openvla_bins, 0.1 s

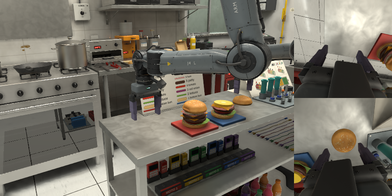R 534 -47 1302, 3 95 30, 87 -17 46, 94. L -3 60 902, 3 95 30, 86 -18 47, 94. Base. Camera 1246, -3 -95 -30

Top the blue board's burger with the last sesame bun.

128 128 128 128 128 128 254 128 128 128 128 128 128 254 128 128 128
